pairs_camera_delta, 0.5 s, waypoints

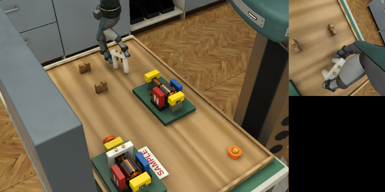R -82 -128 1005, 49 82 29, -64 11 76, 68, tips 16 6 125, 24 88 125, 6 89 125. Base. Camera 665, -1 -73 -69

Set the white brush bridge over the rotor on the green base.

position x=+0 y=-4 z=-3 grip=-16 thumb thumb_x=+0 thumb_y=+10 thumb_z=-1 index index_x=-1 index_y=-5 index_z=+0 middle middle_x=+1 middle_y=-8 middle_z=-1 | base forward=+0 left=+0 turn_left=+0.0
